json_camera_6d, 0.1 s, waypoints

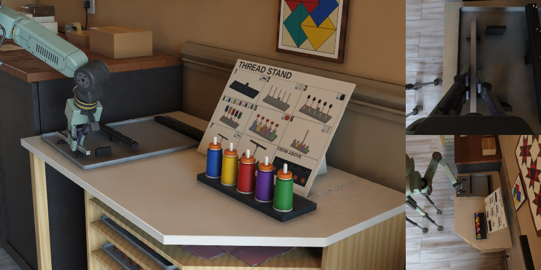R -362 17 1581, -31 70 64, 81 -15 56, 11. Base. Camera 538, 2 -95 -30
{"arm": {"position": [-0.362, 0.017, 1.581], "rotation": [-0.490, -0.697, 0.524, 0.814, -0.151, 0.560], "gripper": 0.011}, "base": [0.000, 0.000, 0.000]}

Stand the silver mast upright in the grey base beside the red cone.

{"arm": {"position": [-0.359, 0.000, 1.576], "rotation": [-0.479, -0.698, 0.532, 0.823, -0.147, 0.549], "gripper": 0.000}, "base": [0.001, -0.001, 0.000]}
